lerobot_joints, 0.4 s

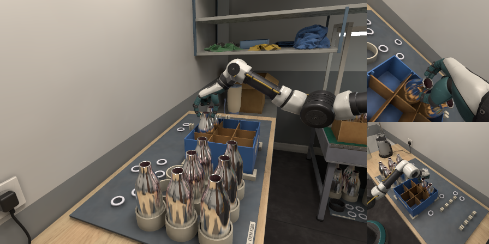R joints 56 38 60 32 -77 -11, 612 -556 1102, 11 -1 -99, 99 -13 11, 43, tips 15 17 124, 23 76 125, 7 76 126, -10 42 60, -22 40 55. Torso joints 405. Base. Camera 607 330 1409, 11 -93 -36, -99 -9 -5
{"j1.pos": 55.7, "j2.pos": 37.6, "j3.pos": 60.3, "j4.pos": 32.3, "j5.pos": -76.8, "j6.pos": -11.2, "grip.pos": 45, "thumb_x.pos": 14.8, "thumb_y.pos": 17.4, "thumb_z.pos": 124.3, "index_x.pos": 23.3, "index_y.pos": 75.8, "index_z.pos": 125.1, "middle_x.pos": 6.5, "middle_y.pos": 75.8, "middle_z.pos": 125.5, "ring_x.pos": -10.0, "ring_y.pos": 41.5, "ring_z.pos": 60.1, "little_x.pos": -21.6, "little_y.pos": 39.6, "little_z.pos": 55.1, "t1.pos": 405.4, "forward.pos": 0.0, "left.pos": 0.0, "turn_left.pos": 0.0}

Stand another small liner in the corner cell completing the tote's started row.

{"j1.pos": 55.9, "j2.pos": 37.7, "j3.pos": 60.4, "j4.pos": 32.3, "j5.pos": -77.1, "j6.pos": -11.1, "grip.pos": 45, "thumb_x.pos": 14.9, "thumb_y.pos": 17.7, "thumb_z.pos": 124.4, "index_x.pos": 23.7, "index_y.pos": 76.4, "index_z.pos": 125.2, "middle_x.pos": 6.5, "middle_y.pos": 75.8, "middle_z.pos": 125.5, "ring_x.pos": -9.9, "ring_y.pos": 41.0, "ring_z.pos": 65.9, "little_x.pos": -21.7, "little_y.pos": 39.6, "little_z.pos": 59.3, "t1.pos": 405.4, "forward.pos": -0.2, "left.pos": -0.2, "turn_left.pos": 0.0}
